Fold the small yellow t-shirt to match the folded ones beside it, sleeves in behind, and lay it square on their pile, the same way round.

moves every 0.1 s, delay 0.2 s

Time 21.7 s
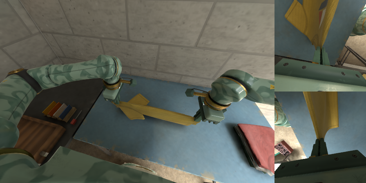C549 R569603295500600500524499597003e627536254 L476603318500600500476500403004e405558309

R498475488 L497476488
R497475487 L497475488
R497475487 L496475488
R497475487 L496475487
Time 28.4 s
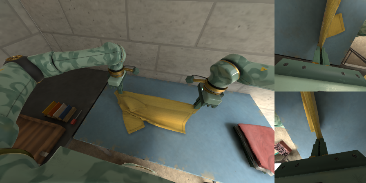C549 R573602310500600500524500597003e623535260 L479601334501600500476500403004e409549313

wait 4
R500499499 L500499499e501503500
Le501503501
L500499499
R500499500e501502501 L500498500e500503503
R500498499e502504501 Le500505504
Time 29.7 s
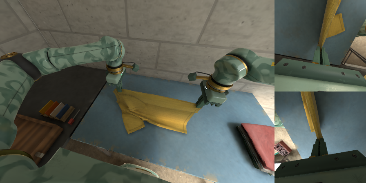C549 R572595308500600501524499597003e624532258 L479594331501600500476500403004e408546313

Re502510502 Le500506505
Re502509502 Le500505505
Re502510502 Le500506505
R500500499e502510502 L499500499e500506505
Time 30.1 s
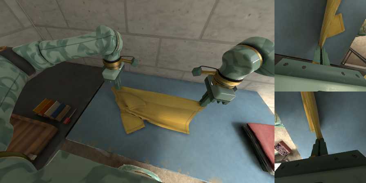C549 R571587305500600501524499597003e624528256 L478586328501600500476500403004e408541313

Re502510502 Le500507506
Re502511503 Le501507505
R501500499e501508502 L500500500e501504504
Re501505502 Le502503503
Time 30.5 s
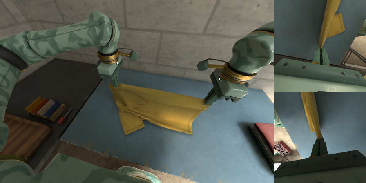C549 R570578302500600501524499597003e624524253 L477577325501600500476500403004e406535311

hold
hold
hold
hold
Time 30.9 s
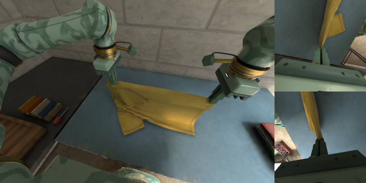C549 R570574300500600500524500597003e624522252 L477574323500600500476500403004e406532310

hold
hold
hold
hold
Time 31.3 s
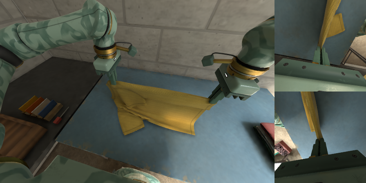C549 R570575300500600500524500597003e624522252 L477574323500600500476500403004e406532310

R500500500 L500500500
R500501502 L500502502
R501503505 L501503505
R503505509 L502505509
R503506512 L503506512
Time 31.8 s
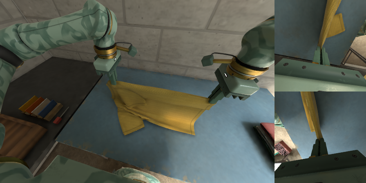C549 R570575301500600500524500597003e624522253 L477575324501600500476500403004e407533311

R503508514 L503508514
R504509515 L504509515
R505511518 L504511517
R505512520500500500500 L505512520501500501500
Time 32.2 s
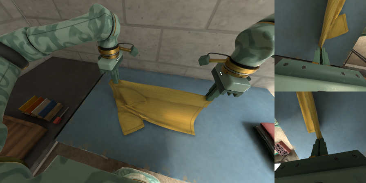C549 R572579307500600500524500597003e622524256 L479578330500600499476499403004e409536312

R505513521 L505514521
R506515523 L505516523
R505516523 L505517523
R505517524 L506518524
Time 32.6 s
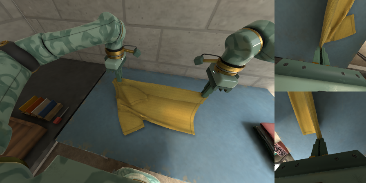C549 R574584316500600499524501597003e619526261 L481584339500600499476499403004e414541314

R506519525 L506519525
R506520525 L506520525
R506521524 L506521524e517519504
R506521524501500500500 L505521524
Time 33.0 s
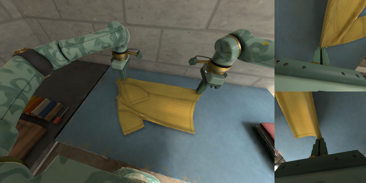C549 R577593327501600499524501597003e614531267 L484592350499600499476499403004e421547316

R506521523 L505521524
R506521523 L505520523
R505520522 L505520521
R504519521 L505519521
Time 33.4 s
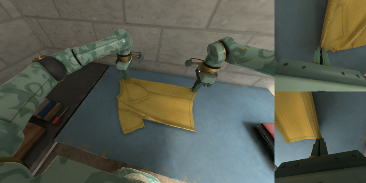C549 R579602337500600499524501597003e608536273 L486601360500600499476499403004e429553317

R504518519 L505518519
R504517517 L505517518
R504515515 L504514516
R503513514501500501500 L503513514
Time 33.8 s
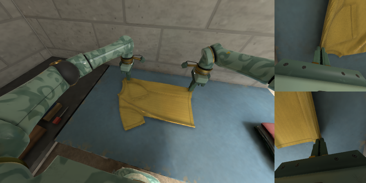C549 R582611347501600499524501597003e600542278 L489611370500600499476499403004e439557317

R503511513 L503511512
R502510510 L503509510
R502507507 L502507508
R502505505 L501505506
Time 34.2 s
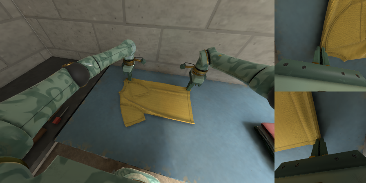C549 R583616352500600500524500597003e592546282 L490616375500600500476500403004e447557317

R501503503 L501502503
L500500501500500500500
hold
hold
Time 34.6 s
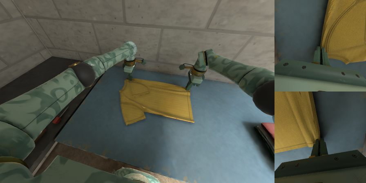C549 R584618354500600500524500597003e589548283 L490618377500600500476500403004e451557317

hold
hold
R500499501500500500510 L501499501500500500510
R500499503 L501499502500500500509
R500500503 L501499503
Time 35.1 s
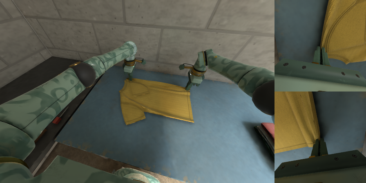C549 R584618354500600500524500597013e589548284 L490618378500600500476500403014e452557317

R501500503500501500507 L502499503500500500508
R501499503 L502499503
R501499503500500500508 L501499503500500500507
R500499503 L501499502
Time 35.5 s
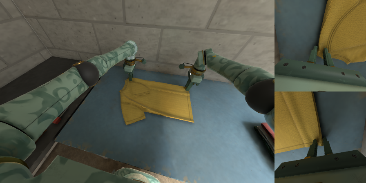C549 R584618356500600500524500597020e585548285 L491618379500600500476500403021e456555316

R500499502 L500498502
R500496502 L501495502
R501492502500500500504 L501492502501500500505
R501487502 L500487502
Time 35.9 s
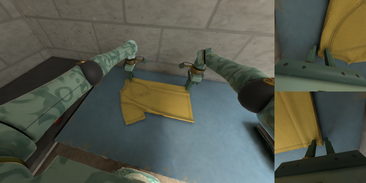C549 R584617357500600500524500597028e581549286 L491617380500600499476499403028e460554316

R500483501 L499484501
R500482500 L500483500
R500483498500500499504 L500483498500500500503
R499482494 L499482494
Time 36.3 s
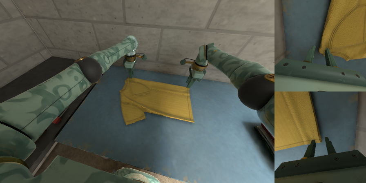C549 R585611358500600500524500597032e581545286 L491611381500600500476500403033e458551317

R497482489 L497482490
R496481485 L496482485
R496481481 L495482481499500500503
R495481478 L494482479
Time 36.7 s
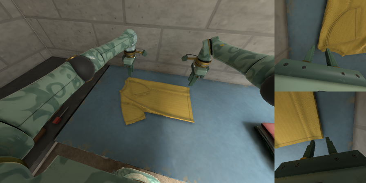C549 R583603353501600500524500597036e592539283 L490602376500600501476501403039e448552318

R495481477500500501504 L494482477
R495481476 L494482476500500500500e473492500
R494483477499500500500 L494484477
R496490486 L496490485
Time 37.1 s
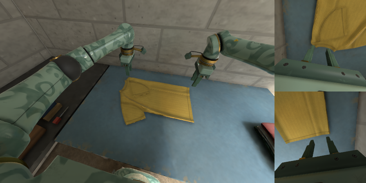C549 R581596345500600501524499597040e604533276 L488595368500600501476501403039e435550318

hold
R500500500
hold
hold
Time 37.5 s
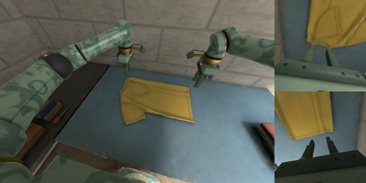C549 R580593341500600500524500597040e606531274 L487593364500600500476500403039e432549318

hold
R500499499
hold
R499499499 L500499499
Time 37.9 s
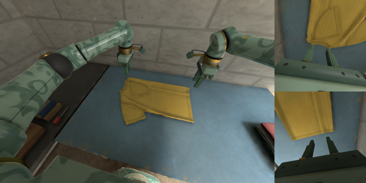C549 R580593341500600500524500597040e606531274 L487593364500600500476500403039e432549318

R499499499
hold
hold
R499499496 L500499495
R498499492 L501499489
